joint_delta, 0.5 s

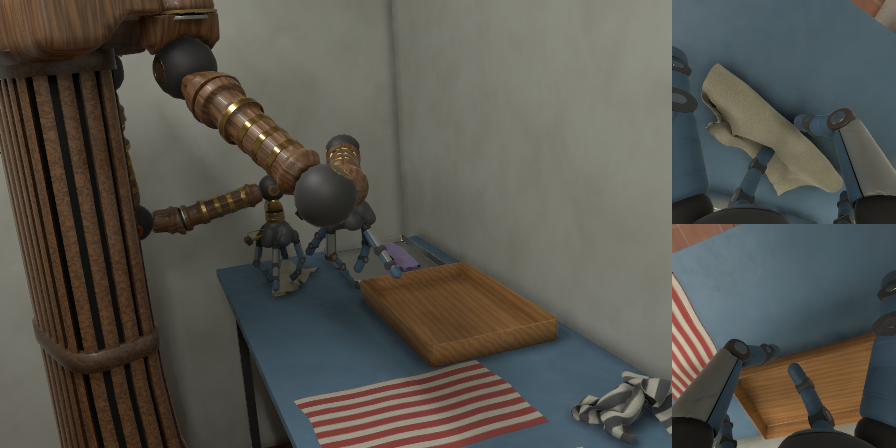R joints 90 62 -115 136 54 -94 45, 405 -329 188, 0 1 -100, 100 9 0, 24, tips 0 -22 179, 146 0 157, 0 22 179, -144 0 159. L joints 76 15 -97 105 15 -102 -16, 527 172 21, 0 0 -100, -76 65 0, 49, tips 0 34 179, 146 0 157, 0 -34 179, -146 0 157. Torso joints 512. Base. Camera -579 -1548 725, 59 76 -26, 77 -63 -8

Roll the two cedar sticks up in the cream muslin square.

R500500500500500500500499t500500500i500500500m500500500r498500498 L500500500500500500500470t500484495i492500507m500521493r508500507 B500500500
